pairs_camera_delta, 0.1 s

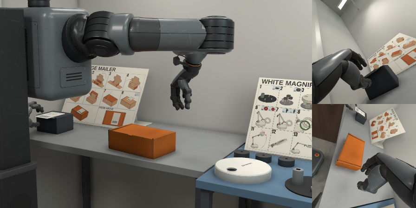R 96 4 1582, 13 99 4, -51 4 86, 31, tips 17 23 123, 26 71 125, 6 71 124, -13 40 67. L -496 55 1879, 34 21 92, -13 98 -17, 40, tips 17 -19 124, 26 -75 124, 6 -75 125, -13 -40 66. Base. Camera 494, 1 -98 -19

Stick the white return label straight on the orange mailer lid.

R: position x=+0 y=+1 z=+0 grip=+1 thumb thumb_x=+0 thumb_y=+0 thumb_z=+0 index index_x=+0 index_y=+0 index_z=-1 middle middle_x=+0 middle_y=+0 middle_z=+1 ring ring_x=+0 ring_y=+0 ring_z=+1 | L: position x=+5 y=+0 z=+18 rotation rx=-0.2 ry=-0.2 rz=+0.1 thumb thumb_x=+0 thumb_y=+0 thumb_z=+0 index index_x=+0 index_y=+0 index_z=+0 middle middle_x=+0 middle_y=+0 middle_z=+0 ring ring_x=+0 ring_y=+0 ring_z=+0 | base forward=+0 left=+0 turn_left=+0.0
